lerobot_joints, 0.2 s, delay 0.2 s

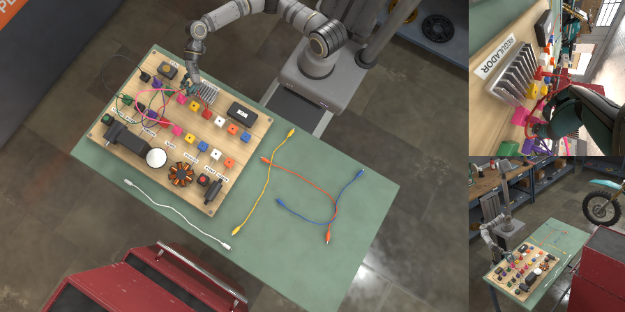R joints 111 97 96 90 -52 53 -111, 443 -357 60, 66 -29 -69, 48 87 9, 16, tips 13 19 104, 13 59 105, 5 36 62. Torso joints 532. Base. Camera 787 75 1159, -20 -12 -97, -53 85 0
{"j1.pos": 110.7, "j2.pos": 97.0, "j3.pos": 96.1, "j4.pos": 90.0, "j5.pos": -51.7, "j6.pos": 53.4, "j7.pos": -110.8, "grip.pos": 20, "thumb_x.pos": 13.0, "thumb_y.pos": 19.3, "thumb_z.pos": 104.4, "index_x.pos": 13.0, "index_y.pos": 59.3, "index_z.pos": 104.8, "middle_x.pos": 5.3, "middle_y.pos": 36.5, "middle_z.pos": 62.2, "t1.pos": 531.6, "forward.pos": 0.0, "left.pos": 0.0, "turn_left.pos": 0.0}

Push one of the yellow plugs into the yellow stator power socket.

{"j1.pos": 114.1, "j2.pos": 96.2, "j3.pos": 98.0, "j4.pos": 94.0, "j5.pos": -51.8, "j6.pos": 54.8, "j7.pos": -108.4, "grip.pos": 20, "thumb_x.pos": 13.1, "thumb_y.pos": 19.0, "thumb_z.pos": 104.5, "index_x.pos": 13.0, "index_y.pos": 59.4, "index_z.pos": 104.8, "middle_x.pos": 5.2, "middle_y.pos": 36.6, "middle_z.pos": 61.6, "t1.pos": 531.6, "forward.pos": 0.0, "left.pos": -0.1, "turn_left.pos": 0.0}
